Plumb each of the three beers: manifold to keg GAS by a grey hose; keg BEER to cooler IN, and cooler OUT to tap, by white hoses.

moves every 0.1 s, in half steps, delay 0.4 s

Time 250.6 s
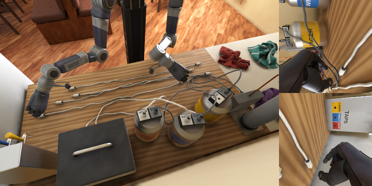C558 R365669325429567480526498403012t515528624i516566625m506544574r490540566l478539559e438655418 L570668382569567528461502592012t515472624i515434625m506457574r490460566l478461560e555660458

hold
R501512502 L503514503501502502500
R499526503 L503528503
R498534505 L503536503500502500500
R500536504501498502500 L501538504
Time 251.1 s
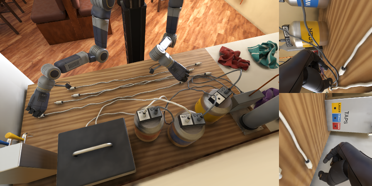C558 R366669325429567480526498403012t515528624i516566625m506544574r490540566l478539559e438655418 L570669382569567528461502592012t515472624i515434625m506457574r490460566l478461560e555660459

R499532503 L501534504500502500500
R501526502t500504500i500496500 L501528502t500496500i500504500
R503518501t500505500i500495500 L501520502
R503510501t500505500i500495500 L501512502t500496500i500505500
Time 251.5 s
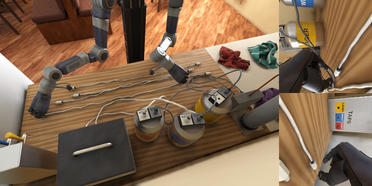C558 R365674325429567480526498403012t515528624i516566625m506544574r490540566l478539559e438655420 L570674382569567527462501592012t515472624i515434625m506457574r490460566l478461560e555661461

R501504502t500504500i500494500 Lt500496500i501505500
Rt500499500i500494500 L501502502t501496500i501505500
Rt502510497i502489496m500500499r500500499 Lt501500500i500502500
Rt503522492i504479491m500500497r500500497l501500498 Lt502489497i502512496m500500499r500500499l501500499
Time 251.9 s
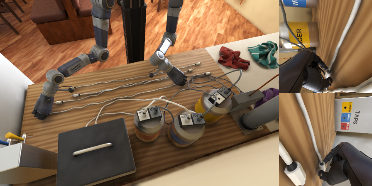C558 R365681325428567479527499404007t515531624i516562626m506544574r490540566l478539559e439656421 L570681383569567527463501593007t515469624i515437625m506457574r490460566l478461560e556661463

Rt504532486i506472485 Lt503478491i504523490m500500497r500500497l501500497
Rm500500497r500500497l501500497 Lt504470487i506530485
R501498504i505472486m500500497r500500497 L502500506m500500497r500500497l501500497
R499488513t504527489i505474488m500500497l500500498 L498488516497500503500t504471487m500500497r500500497
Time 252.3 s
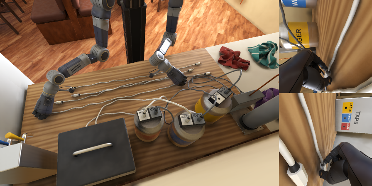C558 R365681325428567479527499404005t515532625i516559626m506544574r490540566l478539559e439656421 L570681382569567527463502593005t514468625i515439626m506457574r490460566l478461560e555661463

R496476523t504525490i505476489m500500497r500500497l500500498 L495470530494502507500m500500497r500500497l500500498
R493456537500496500500t502518494i502483494m500500497l500501498 L492452544485502512500t503478491i504523490m500500497r500500497l500500498
R490444551501490502500t502514496i502487496m500500497r500500497l500501498 L492440555479502517500t502486496i503515495m500500497r500500497l500500498
R489442565501484504500t502516495i503485495m500500497l500501498 L489434560474502521500m500500497l500499498
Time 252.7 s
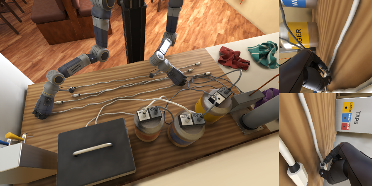C558 R365681325428567479527499404003t515534624i516559625m506544570r491540562l479539556e439656421 L570681382569567527463502593002t514466624i516441625m506457571r490460563l479461556e556661464

R488440569504480505500t502519494i503481493m500500497r499501498l500501498 L487430561472502522500t502483494i500519492m500500497r500499498l500499498
R489434565504476505500t503522492i504478491m500500497 L488430556470500522500t503479492i502522491m500500497
R490430556504474505500t503524490i504476489m500501498r500501499l500501499 L491430549471500524500t504475490i504524489m500499498l500499499
R499424537505474507500t503527488i504473487r500502499 L493432533471498524500t504473489i505526488r499499499l500499499
